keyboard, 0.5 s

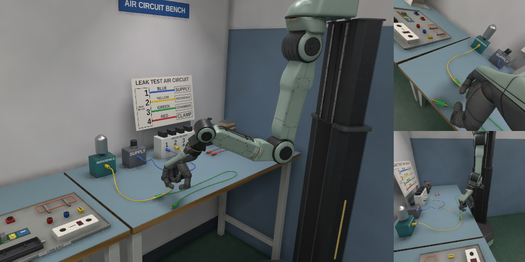R -61 543 1053, 7 98 -19, -83 16 53, 13, tips 22 34 128, 23 79 130, 8 53 89, -13 48 79. Base. Camera 1413, 1 28 96, 100 -3 0

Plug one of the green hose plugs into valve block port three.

> d8 f11 s16 i1 q7 j1
